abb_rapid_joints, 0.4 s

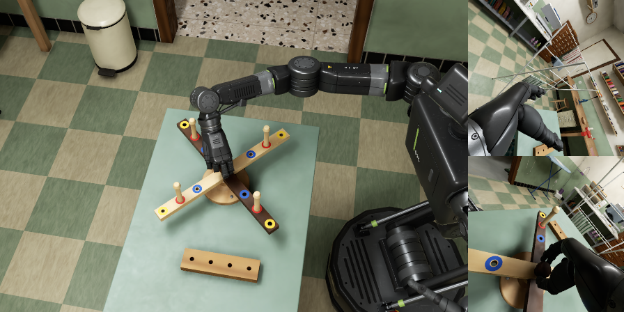R joints 95 20 -74 37 113 -91 -80, 629 -158 108, 0 0 -100, -14 99 0, 32, tips 15 22 125, 24 68 126, 6 70 125, -10 40 66, -21 39 59. L joints -1 61 79 142 77 -92 129, 330 421 377, 88 -46 -6, -42 -84 34, 96, tips 15 12 123, 21 -106 124, 4 -106 125, -13 -107 122, -28 -104 102. Torso joints 205. Base. Camera 686 693 1464, -6 -54 -84, -99 16 -4
T_ROB_R: MoveAbsJ [94.9,20.5,-73.6,36.7,112.8,-91.5,-80.2], vmax, fine, tool0;
T_ROB_R: g_MoveTo 31.6;
T_ROB_R: Set_thumb [15.2,22.4,124.7];
T_ROB_R: Set_index [24.0,68.3,125.6];
T_ROB_R: Set_middle [6.4,69.6,125.3];
T_ROB_R: Set_ring [-10.3,40.2,65.7];
T_ROB_R: Set_little [-21.3,39.4,59.2];
T_ROB_L: MoveAbsJ [-1.2,60.6,79.3,142.3,76.5,-91.9,129.2], vmax, fine, tool0;
T_ROB_L: g_MoveTo 96.0;
T_ROB_L: Set_thumb [15.0,12.0,123.1];
T_ROB_L: Set_index [21.1,-105.6,124.2];
T_ROB_L: Set_middle [4.0,-106.2,125.3];
T_ROB_L: Set_ring [-12.6,-106.9,121.5];
T_ROB_L: Set_little [-28.2,-104.4,102.2];
Set_torso [205.3];
Set_base [0.0,0.0,0.0];

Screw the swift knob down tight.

T_ROB_R: MoveAbsJ [95.4,19.0,-73.8,34.1,112.5,-93.2,-82.8], vmax, fine, tool0;
T_ROB_R: g_MoveTo 14.0;
T_ROB_R: Set_thumb [15.8,31.0,122.7];
T_ROB_R: Set_index [23.4,60.2,124.3];
T_ROB_R: Set_middle [6.4,63.6,123.8];
T_ROB_R: Set_ring [-10.3,40.2,64.7];
T_ROB_R: Set_little [-21.3,39.4,58.2];
